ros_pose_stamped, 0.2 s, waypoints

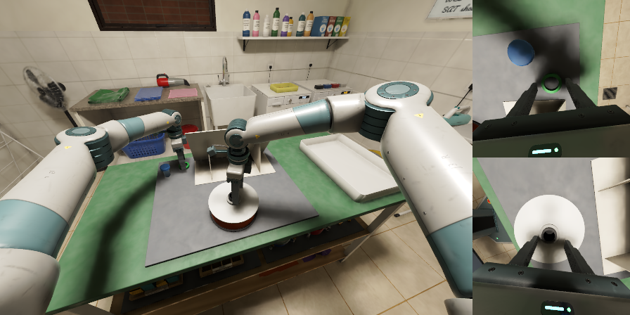R 547 37 111, 0 0 -100, 99 -13 0, 70. L 783 353 42, 0 -1 -100, 92 39 0, 75. Base. Camera 143 10 599, 79 7 -61, 9 -100 0
right_pose: {position: {x: 0.5465, y: 0.0371, z: 0.1112}, orientation: {x: 0.751, y: 0.661, z: -0.002, w: 0.001}}
right_gripper: {position: 0.0701}
left_pose: {position: {x: 0.7831, y: 0.3529, z: 0.0420}, orientation: {x: 0.550, y: 0.835, z: -0.003, w: 0.001}}
left_gripper: {position: 0.0749}
base: {forward: 0.0000, left: 0.0000, turn_left: 0.000}

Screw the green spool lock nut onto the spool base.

right_pose: {position: {x: 0.5712, y: -0.0251, z: 0.1333}, orientation: {x: 0.751, y: 0.660, z: -0.002, w: 0.001}}
left_pose: {position: {x: 0.7838, y: 0.3528, z: 0.0294}, orientation: {x: 0.546, y: 0.838, z: 0.000, w: -0.002}}
base: {forward: 0.0000, left: -0.0001, turn_left: 0.000}
